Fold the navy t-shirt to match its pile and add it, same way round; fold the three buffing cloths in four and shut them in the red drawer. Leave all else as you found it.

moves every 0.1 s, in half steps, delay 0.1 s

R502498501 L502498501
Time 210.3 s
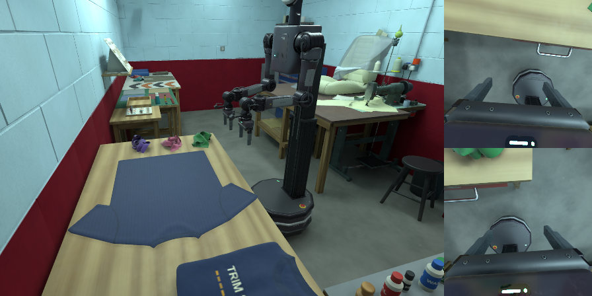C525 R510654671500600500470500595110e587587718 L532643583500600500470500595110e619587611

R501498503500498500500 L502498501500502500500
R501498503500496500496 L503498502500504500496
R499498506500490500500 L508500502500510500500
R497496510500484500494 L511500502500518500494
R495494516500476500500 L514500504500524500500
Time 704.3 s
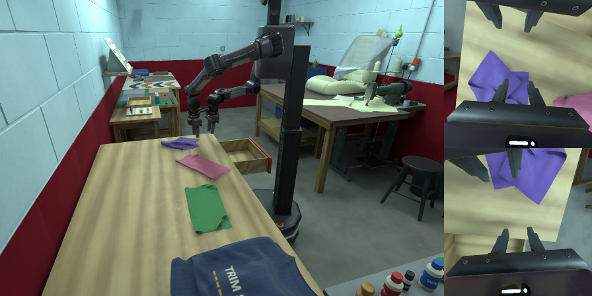C525 R480650636487599503452491588039e555587691 L457649619502599511549509413040e491536562

L501502510
hold
hold
hold
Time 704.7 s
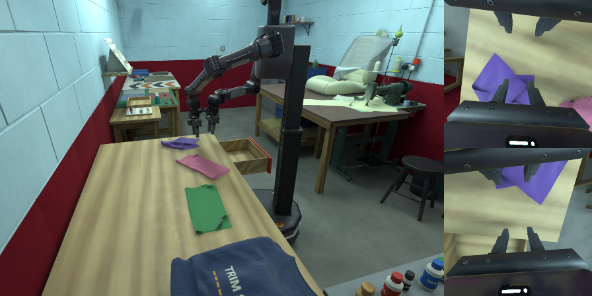C525 R480650635487599503452491587039e554587691 L457651622501599511549509413040e491537565

hold
hold
R500500500
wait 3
B499502502
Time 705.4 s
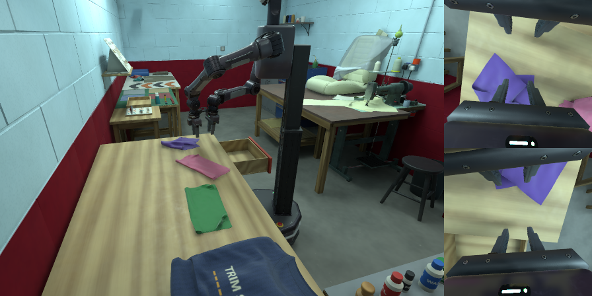C525 R480651635488599503452491587039e554587690 L457651622501599511549509413040e491537565

B498509506
B496520512
B493531519
B491539525
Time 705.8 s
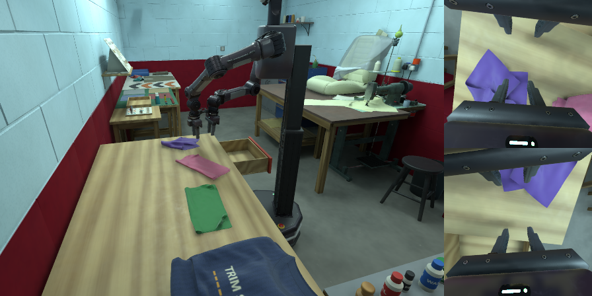C525 R481651628487599502450492586039e554587686 L458650615501599510551508414040e493537560

B489547530
B488552533
B486556535
B486557536
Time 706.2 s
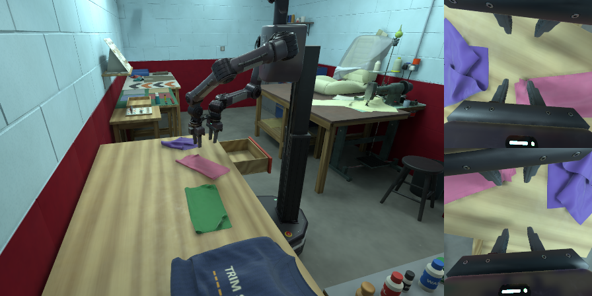C525 R485650595487599502442491581039e552587663 L464651579500599511559509420040e503537531

B486557536
B486555535
B487551532
R501498503500500500500 B489546529
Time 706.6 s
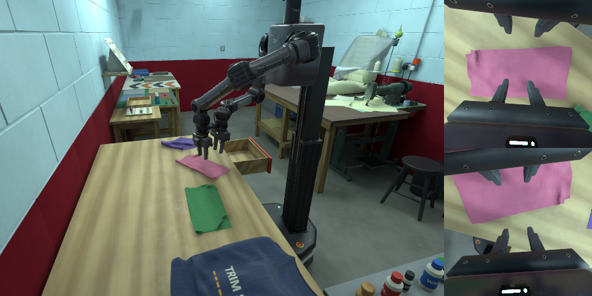C525 R494651559487599501434491574039e554587634 L475651541499599511567509427040e519537498

B491538524
B494529519
B496519512
B498509506
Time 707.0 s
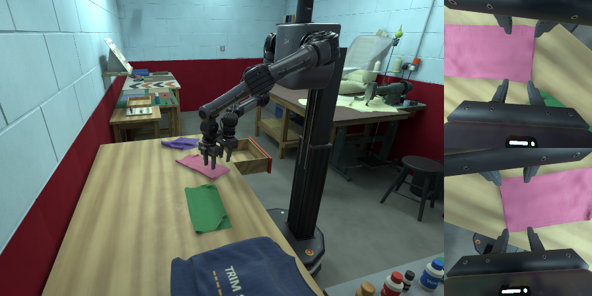C525 R502650537487599500429491569039e556587614 L484650518498599511572509432040e532537476

hold
hold
hold
hold
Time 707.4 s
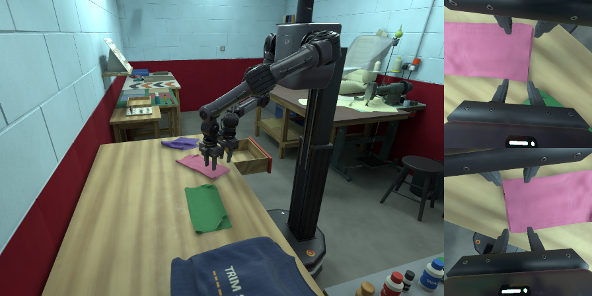C525 R502651537487599499428491569039e557587611 L484651518498599511573509432040e534537473

R504498495
hold
hold
hold
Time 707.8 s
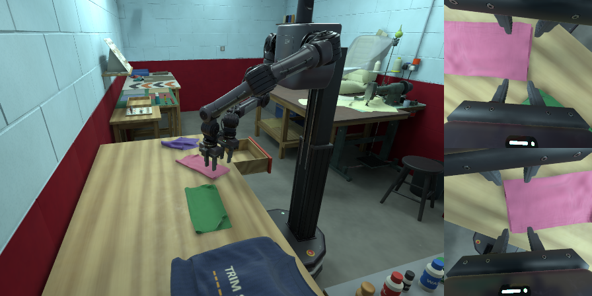C525 R503650536487599500428491569039e557587611 L484651517498599511573509432040e534537473

R502504501 L505504503
R505512498501500498500 L508512502
R507522495 L513522500497500501500
R508530493502502496500 L517530502496502503500
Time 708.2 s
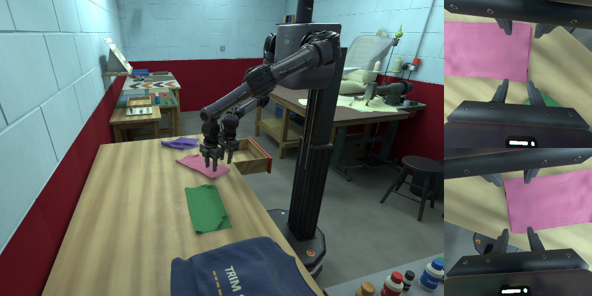C525 R503653535488599500428491569039e556586611 L485653517498599511573509432040e534538473

R507534495503502495500 L515532501496502503500
R507532495503500495500 L513530502
R505526498 L508526502497500501500
R502522501501500498500 L504524500
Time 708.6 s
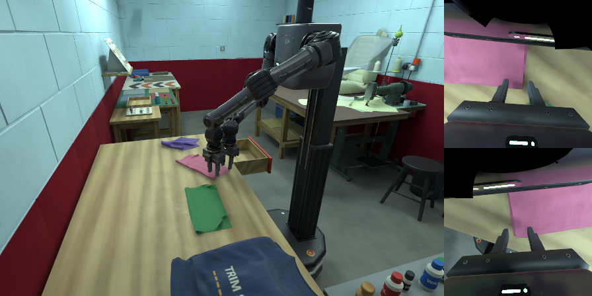C525 R504660534492600502428492569039e554586608 L488660517497600509572508431040e535542475

R501520503 L502520501
R502516501 L502516501
R504510502 L502510501
R502504501 L502504501
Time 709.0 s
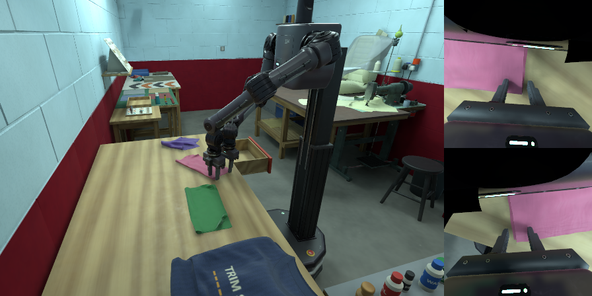C525 R504664534492600503428493569039e553585607 L488664517497600508572508431040e536545478

hold
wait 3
R502500501
R502502501 L502500501
R502502501 L502502501
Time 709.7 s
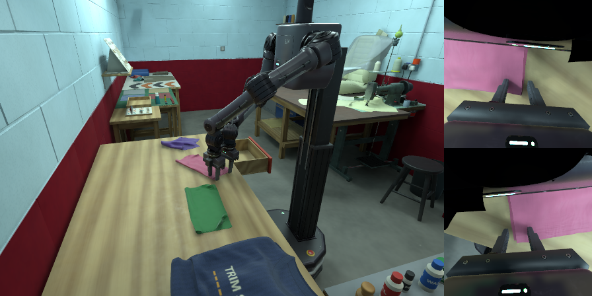C525 R504665534492600502428493569039e553585606 L488665517497600508572508431040e536546478

R502502501 L504502502
R502504501 L502504501
R502506501 L502504501500502500500
hold
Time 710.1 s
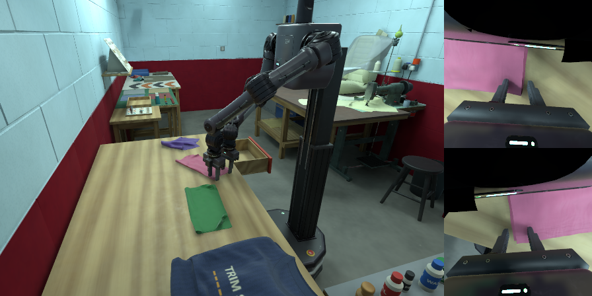C525 R505665534492600502428493569039e553585606 L488665517497600508572508431040e536546479

R502504501
R502504501502500501497 L502502501502500501496
hold
hold
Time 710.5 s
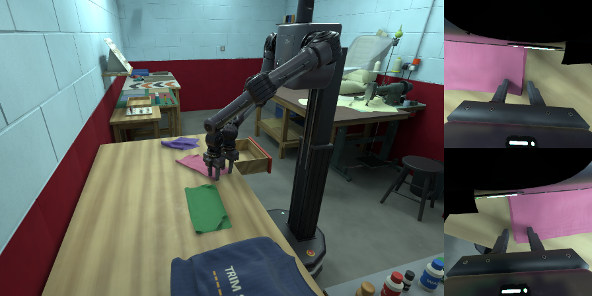C525 R505665534492600503428493569039e552585606 L488665517497600507571507430040e535546479

R502504501499502502500 L502504501
R502502501
L500502504
R499502502500500500495 L500502504502500501495
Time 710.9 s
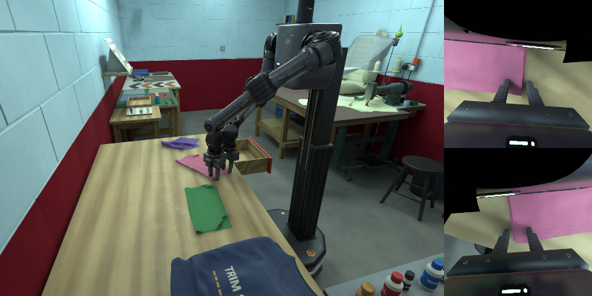C525 R505665534492600502429493570036e553585606 L488665517497600507571507430036e536546479

R498504504502500501500 L497502505
R497502505501500503495 L497502505501500503496
R497502507501500503500 L497502507503500504500
R497504507503500504496 L497502507503500504495
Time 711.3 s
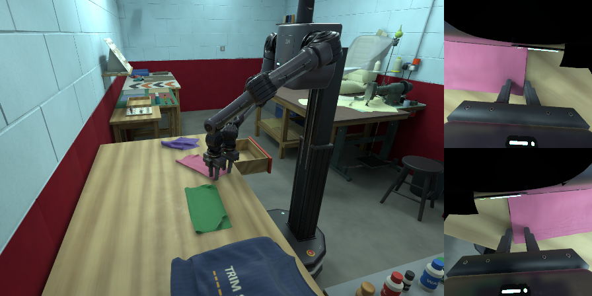C525 R504665534492600503428492569026e552585606 L488665517497600507572508431028e536546479

R496504509 L497502507503500504500
R493504510503502504496 L496502509505500504495
R493504510 L495502506
R493502510503500504495 L495502506504500502496
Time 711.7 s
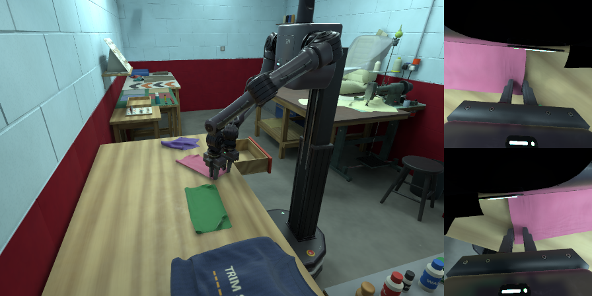C525 R504665534490599504429490569020e552585606 L488665518494599509571510431019e536546478

R493502510505500504500 L494502508505500504500
R494502508504500506500 L498502504505500504500
R495502506504500506500 L497502505505500504500
R494504508 L497502507503500504500
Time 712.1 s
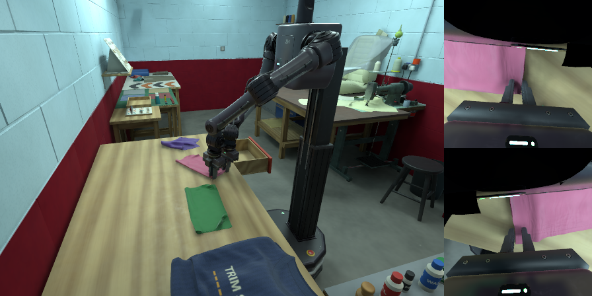C525 R503665535488599506429487569015e551585607 L487665518493599512571513431015e537546477

hold
R494504508502502501500
L498504504
hold
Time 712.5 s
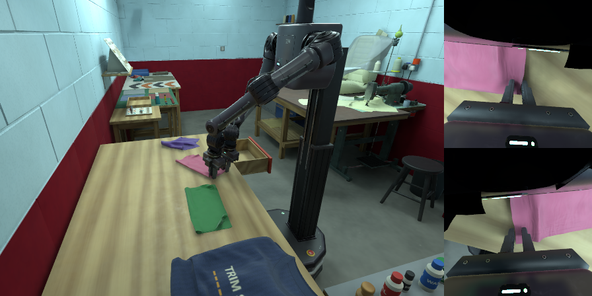C525 R503665535487599507429485569015e550584607 L486665519491599512571515431015e537546476

hold
R498496504499500502530 L498502504
R501490503498500499500 L498502504502500501492
R503488499496500498500 L498502504501500503492
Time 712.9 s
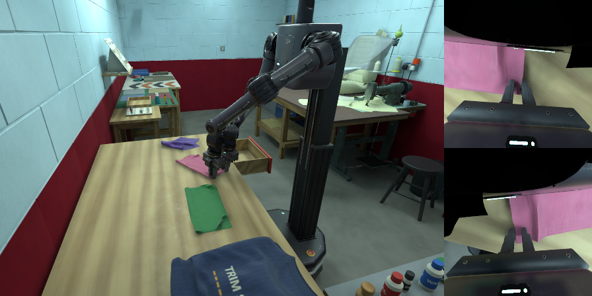C525 R503665536487599507429485569015e550585607 L486665519492599512571514431015e537546477

R502490501495500497500 L498502504501500503492
R499494506495500496500 L497502505501500503493
R493496510495500496500 L502502501500500500500
R490498511495500496500 L504504497
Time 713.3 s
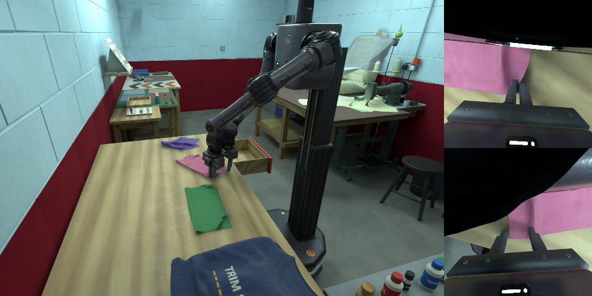C525 R502663536490599504429490570045e552585608 L486665520490599513571516431006e537546476

R493498510495500496500
R497498505495500496500
R499500502497500496500
R499504502
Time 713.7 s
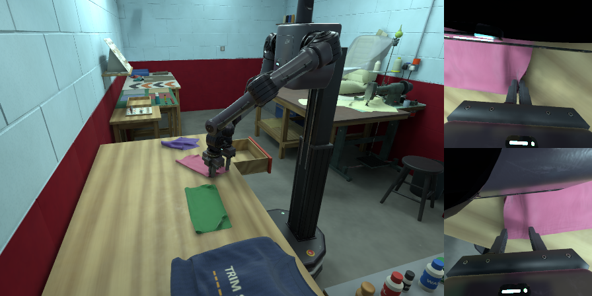C525 R500663538493600501429495570045e553586608 L485664520491599513571516431005e537546476

R500506500
R502510501
R502510501
R502506501
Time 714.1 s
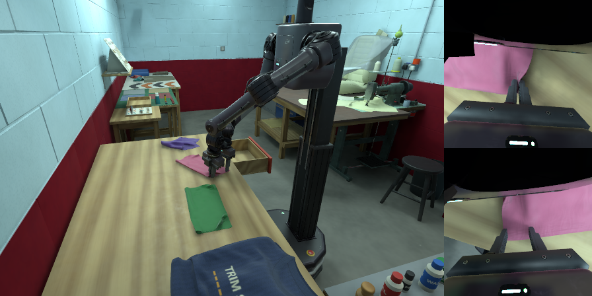C525 R500665538494600501429495570045e553585608 L485664520490599514571516431005e537546476

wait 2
R503498499500500500500
R504494497
R507492495498500499500
R511494492
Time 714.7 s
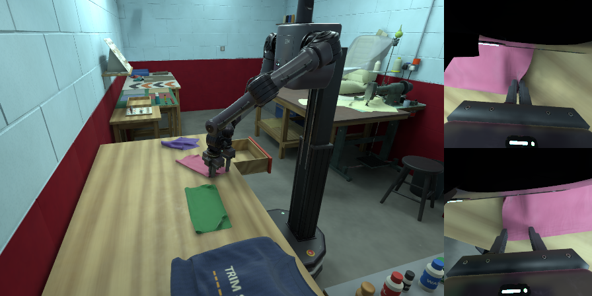C525 R501664537494600500429495570045e553585608 L485664520490599514571516431005e537546476

R512498488
R515498487
R511498490
R507502495
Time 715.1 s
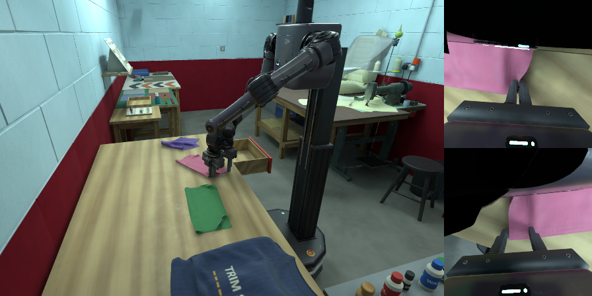C525 R503664535494600500429496570045e554586607 L485664520490599514571516431005e537546476

R503506499
R502508501
R501506503
hold
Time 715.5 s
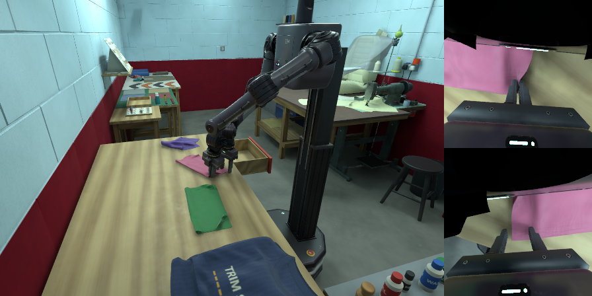C525 R504665534494600500429496570045e554586606 L485664520490599514571516431005e537546476

hold
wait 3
R501500498
hold
hold
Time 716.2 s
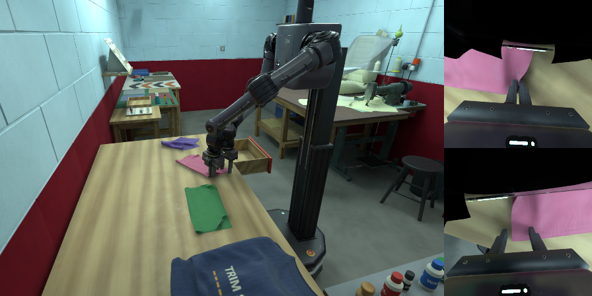C525 R504665534494600500429496570045e554585606 L485664520490599514571516431005e537546476

hold
R502502501
R502504501
R502506501
R502508501
hold
R502506501
hold
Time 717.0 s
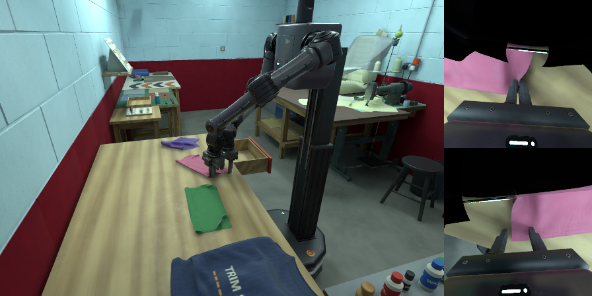C525 R504665534494600500429496570045e553585606 L485664520490599513571516431005e537546476

R502504501
R502504501500500500496
hold
R502506501
hold
R502504501
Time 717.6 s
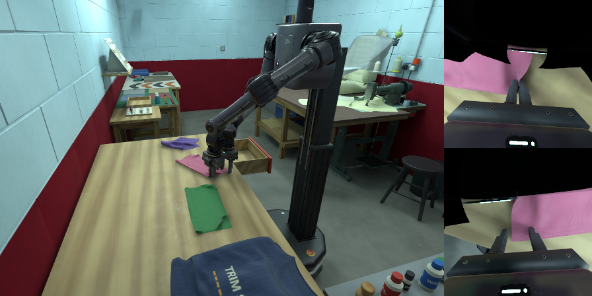C525 R504665534494600500429496570045e553585606 L485664520490599513571516431005e537546476

hold
R501504503498500499495
R498504504
R498504504500500500495
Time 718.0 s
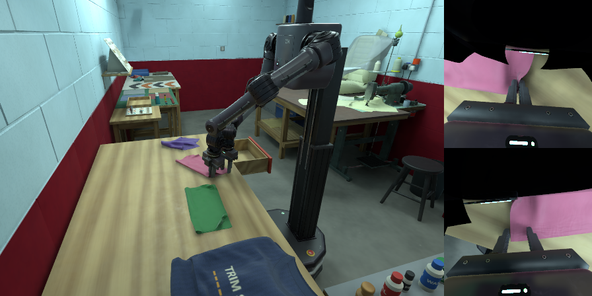C525 R504665534494600500429496570036e553585606 L485664520490599513571516431005e537546476

R497504505
R497506505500500500496
R497504505502500501500
R499504506502500501496
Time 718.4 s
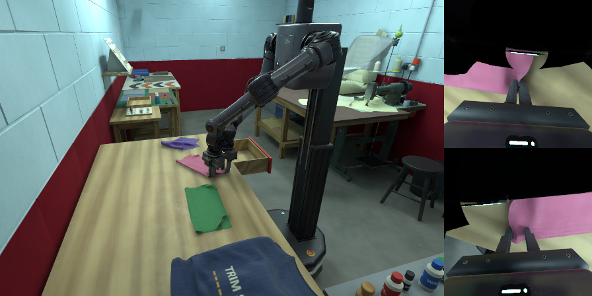C525 R503665535494600500428495570027e553585606 L485664520490599513571516431005e537546476

R497504507
R498504508500500500495
R498506508502500501500
R499504506502500501496
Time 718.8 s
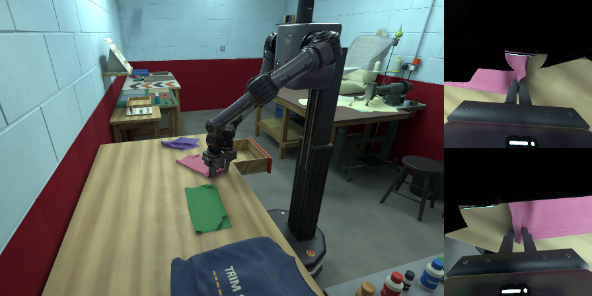C525 R502665535493600501428494570018e553585606 L485664520490599513571516431005e537546476

R498504508502500501500
R499506506501500503500
R497506507503500504500
hold
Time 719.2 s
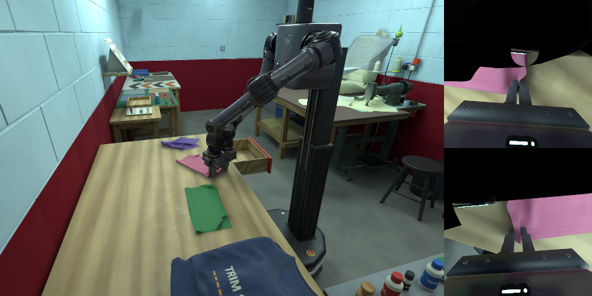C525 R501665536492600502428493569014e552585607 L485664520490599513571516431005e537546476

R499504506
hold
hold
hold
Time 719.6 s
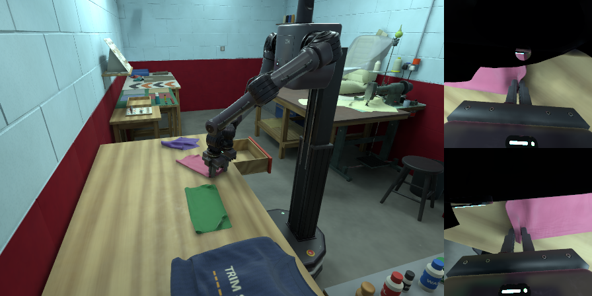C525 R501665536491600503428491569014e552585607 L485664520490599513571516431005e537546476

R501500503
R501502503502500501493
R501502503502500501493
R503502504500500500493
R501502503500500500494
R502502501500500500495
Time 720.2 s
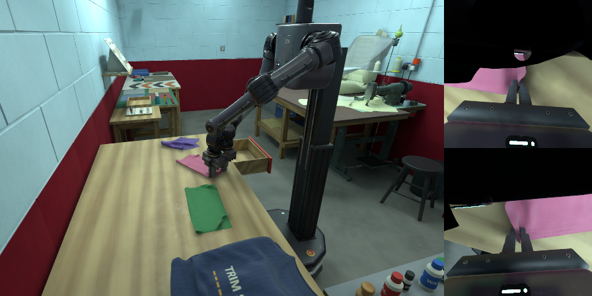C525 R501665537491599504428491569011e551585607 L485664520490599513571516431005e537546476

R504502502500500500495
hold
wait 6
R501500503 L505502498
R501494503501500503500 L505498498499498497500
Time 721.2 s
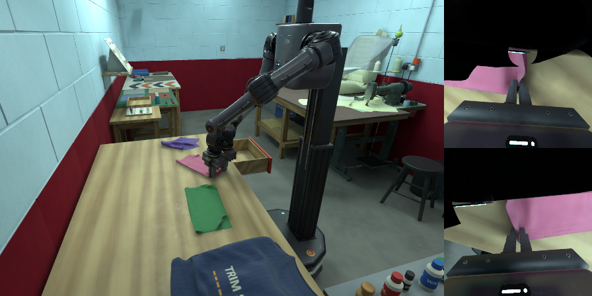C525 R501665537491599504429491569008e551585607 L485664520490599513571516431004e537546476

R501488503504498506500 L503494499
R501482503504498506500 L500486500501498498500
R500478504503498508500 L501480503
R500474504501498507500 L498476504503498499500
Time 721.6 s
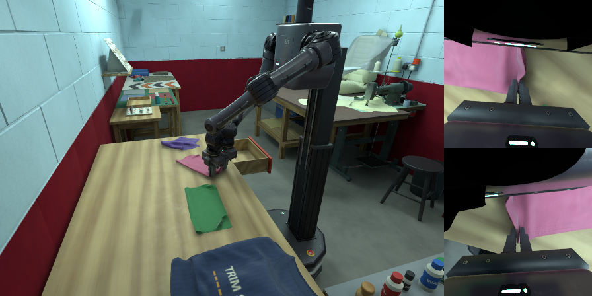C525 R500662537487599506428486568007e551585609 L485663520492599514572515432004e537545475

R497472505502498505500 L496472505504498502500
R495468506502498505500 L497468507504498502500
R494464508502498505500 L497464507504498502500
R493462510500498504500 L494460508504498502500
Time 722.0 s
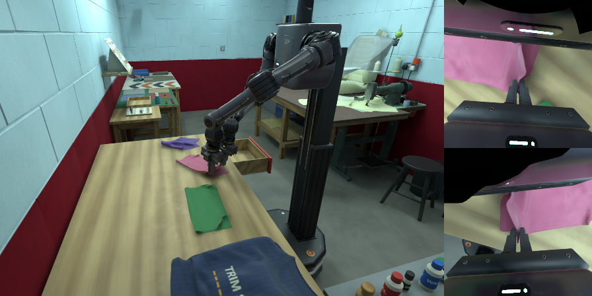C525 R499656538482598507428482567007e551585612 L484656521491598516573518434004e537543472

R493464510500498504500 L494462508504498502500
R494472508 L497472507
R497482505 L497482505502500501500
R498492504 L501492503
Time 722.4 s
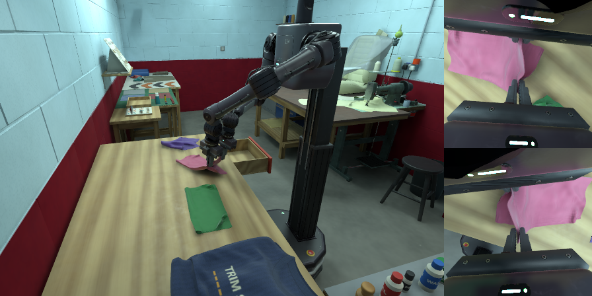C525 R498649540479598507428480566007e552585614 L483649522489598518573520435004e537539469

hold
R502500501499500502500
hold
R502498501
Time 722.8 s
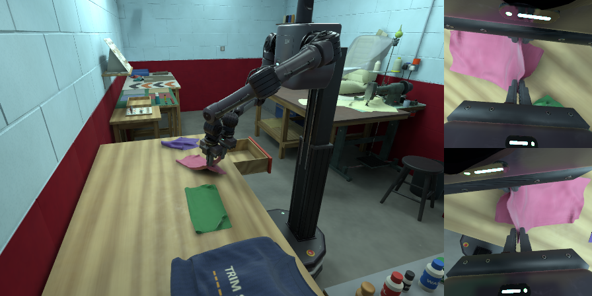C525 R498649540479598507428480566007e552585614 L483649522489598519573520435004e537539469

L502498501
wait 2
R501500498 L501500498
R499502493500502500500 L498502495498502499500
R498506486498504499500 L494506490498504499500
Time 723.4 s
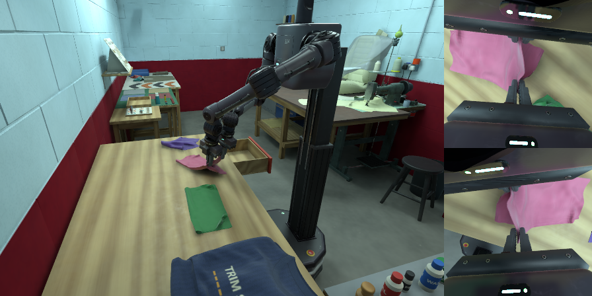C525 R498649540479598507428480566007e552585614 L482649522489598519573520435004e537539469

R496510480496506500500 L489508486498506499500
R493512477494506499500 L490510484496508498500
R494514475494506499500 L489512481497508496500
R495516478494508499500 L491516482497508496500
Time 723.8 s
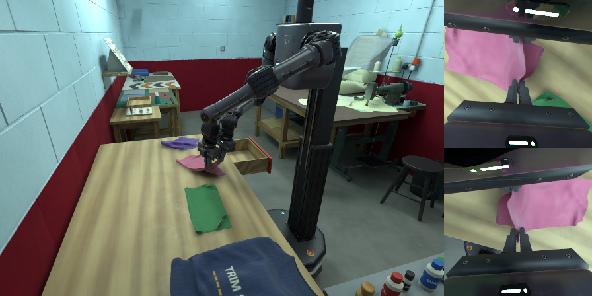C525 R496651535480598505431482570007e550585611 L480651519491598517571518432004e536539471

R497518479494508499500 L493518483495510497500
R498518481493506501500 L494518486495508497500
R499518484493506501500 L494516488495508496500
R498520486491506500500 L497520488495506496500
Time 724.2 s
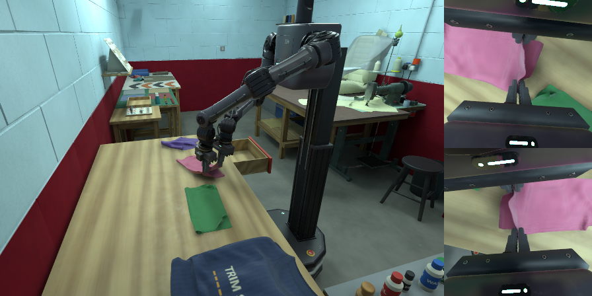C525 R495655530480598501435486574003e549584607 L478655515495599515566514427004e534541476

R500520487488504501500 L496520489495504497500
R501520489490502502500 L500520491493504497500
R502518492491502500500 L501518494495504497500
R503512495493502501500 L502512496496504498500
